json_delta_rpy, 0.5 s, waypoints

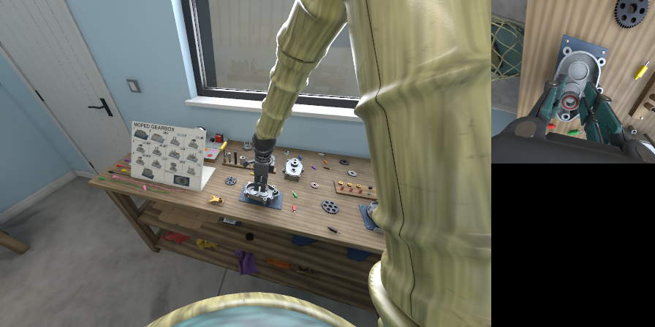R 643 -144 87, 0 0 -100, 93 -38 0, 34. Base. Camera 136 -11 619, 78 -10 -62, -13 -99 0

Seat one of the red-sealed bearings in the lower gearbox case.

{"arm": {"position": {"x": 3.0, "y": 0.0, "z": -29.6}, "rotation": {"roll": 0.0, "pitch": -0.4, "yaw": -0.5}, "grip": 0.01}, "base": {"forward": 0.2, "left": 0.0, "turn_left": 0.0}}
